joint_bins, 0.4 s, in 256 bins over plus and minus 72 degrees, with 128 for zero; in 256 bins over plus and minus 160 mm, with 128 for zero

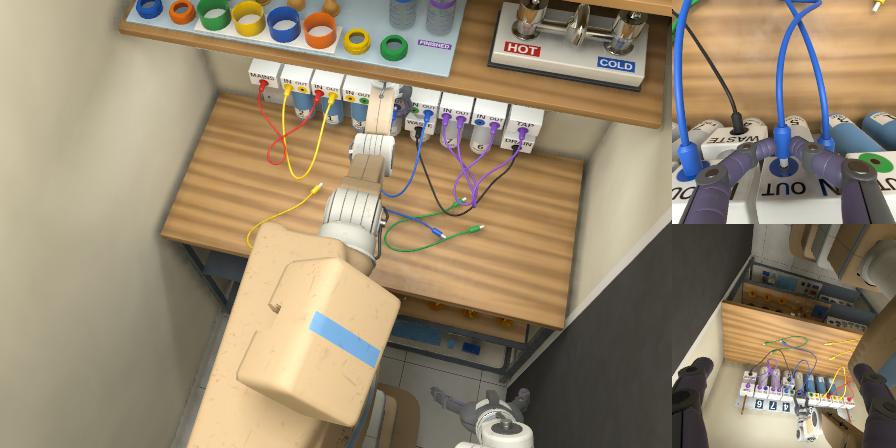R joints 119 12 -81 100 -66 33 4, 297 38 536, -10 47 -87, -98 -21 0, 126, tips 0 -74 146, 0 74 147. L joints -4 49 97 49 -13 -95 -83, 1 802 207, 0 5 -100, -100 3 0, 8, tips 0 12 145, 0 -13 145. Torso joints 752. Base. Camera 170 -195 1622, -15 41 -90, 97 24 -6

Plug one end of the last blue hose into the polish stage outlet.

128 127 128 127 128 128 128 255 128 128 128 128 128 128 126 138 127 109 131 138 127 0 128 128 128 128 128 128 128 128 128 128
